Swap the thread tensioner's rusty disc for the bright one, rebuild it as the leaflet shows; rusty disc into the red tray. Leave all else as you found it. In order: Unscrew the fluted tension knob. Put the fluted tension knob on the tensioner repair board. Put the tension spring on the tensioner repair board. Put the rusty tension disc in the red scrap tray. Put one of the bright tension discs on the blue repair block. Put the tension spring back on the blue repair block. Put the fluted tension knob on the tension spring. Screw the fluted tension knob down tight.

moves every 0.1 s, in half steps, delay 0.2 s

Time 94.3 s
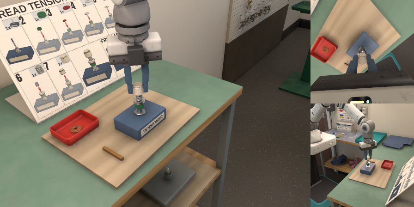C535 R487585389500600500600500504024e540483326

R500498500500612498500
R500498500500612498500
R500498500500612500500
R500498500500612500500
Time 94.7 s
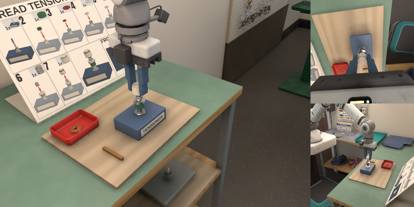C535 R487585389500600500562500422024e540483325

R500498500500612500500
R500498500500612500500
R500498500500612498500
R500498500500588498500
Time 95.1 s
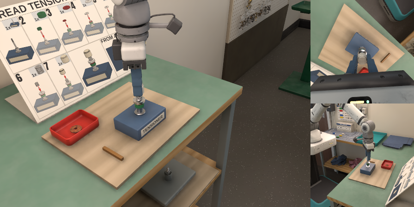C535 R487585389500600500494500400024e540483325

R500498500500542500500
hold
hold
R500498500500500500511
